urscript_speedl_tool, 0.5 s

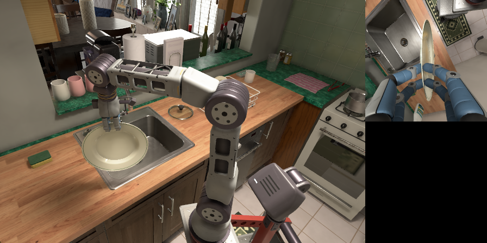R -222 552 677, -3 99 17, 20 17 -97, 0, tips 18 -12 143, 18 2 144, -18 4 145, -18 -10 143. Base. Camera 920, 4 60 80, 100 -7 0

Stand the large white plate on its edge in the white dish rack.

speedl(in_tool([0.075, -0.016, -0.018, 0.02, -0.02, -0.06]), a=5)
rq_move(255)
set_thumb([0.000, 0.000, 0.000])
set_index([0.000, 0.000, 0.000])
set_middle([0.000, 0.000, 0.000])
set_ring([0.000, 0.000, 0.000])
set_base([0.000, 0.000, 0.000])
